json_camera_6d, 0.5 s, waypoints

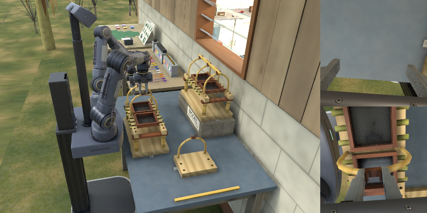R -106 -94 1682, -1 87 50, 97 -11 21, 27. L -215 -137 2093, -1 87 49, 25 48 -84, 110. Base. Camera 1093, 1 -87 -50
{"right": {"position": [-0.106, -0.094, 1.682], "rotation": [-0.233, -0.487, 0.842, 0.972, -0.107, 0.208], "gripper": 0.027}, "left": {"position": [-0.215, -0.137, 2.093], "rotation": [0.969, -0.110, 0.222, 0.247, 0.480, -0.842], "gripper": 0.110}, "base": [0.000, 0.000, 0.000]}

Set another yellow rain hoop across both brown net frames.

{"right": {"position": [-0.106, -0.084, 1.688], "rotation": [-0.232, -0.488, 0.841, 0.972, -0.103, 0.209], "gripper": 0.000}, "left": {"position": [-0.215, -0.137, 2.093], "rotation": [0.969, -0.110, 0.222, 0.247, 0.481, -0.841], "gripper": 0.110}, "base": [0.000, 0.000, 0.000]}
